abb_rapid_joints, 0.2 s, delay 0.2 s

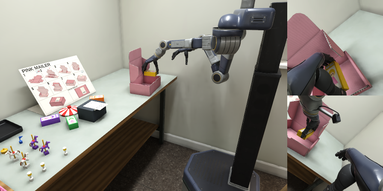R joints 18 14 5 126 20 -91 -18, 457 -274 966, 26 2 -97, 96 6 26, 96, tips 15 -12 123, 21 106 124, 4 107 125, -13 106 122, -28 105 102. L joints -62 82 93 56 -95 -47 17, 615 -81 909, 0 0 -100, -100 -10 0, 87, tips 15 6 124, 21 -96 126, 4 -96 125, -13 -96 122, -28 -94 108. Torso joints 573. Base. Camera -23 1152 1324, 45 -79 -41, -87 -49 -2
T_ROB_R: MoveAbsJ [18.2,13.8,4.9,125.9,20.1,-91.1,-17.6], vmax, fine, tool0;
T_ROB_R: g_MoveTo 96.0;
T_ROB_R: Set_thumb [15.2,-12.1,122.9];
T_ROB_R: Set_index [21.3,105.6,124.2];
T_ROB_R: Set_middle [3.9,106.7,125.1];
T_ROB_R: Set_ring [-12.5,106.3,122.0];
T_ROB_R: Set_little [-28.2,104.6,102.1];
T_ROB_L: MoveAbsJ [-62.4,82.1,93.3,55.6,-95.1,-46.7,16.5], vmax, fine, tool0;
T_ROB_L: g_MoveTo 87.2;
T_ROB_L: Set_thumb [15.0,6.3,124.1];
T_ROB_L: Set_index [20.5,-96.0,125.8];
T_ROB_L: Set_middle [4.3,-95.8,125.3];
T_ROB_L: Set_ring [-12.5,-95.7,121.5];
T_ROB_L: Set_little [-27.6,-93.5,107.6];
Set_torso [572.6];
Set_base [0.0,0.0,0.0];

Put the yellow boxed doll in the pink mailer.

T_ROB_R: MoveAbsJ [18.2,13.8,4.9,125.9,20.1,-91.0,-17.6], vmax, fine, tool0;
T_ROB_R: Set_thumb [15.2,-12.2,122.8];
T_ROB_R: Set_index [21.3,105.8,124.5];
T_ROB_R: Set_ring [-12.5,105.7,122.0];
T_ROB_R: Set_little [-28.2,104.7,102.2];
T_ROB_L: MoveAbsJ [-59.7,76.4,92.9,50.2,-93.4,-43.4,20.2], vmax, fine, tool0;
T_ROB_L: g_MoveTo 72.1;
T_ROB_L: Set_thumb [14.6,-9.6,126.1];
T_ROB_L: Set_index [20.5,-88.2,126.8];
T_ROB_L: Set_middle [3.8,-88.2,125.2];
T_ROB_L: Set_ring [-11.8,-90.8,121.5];
T_ROB_L: Set_little [-27.7,-93.5,107.7];
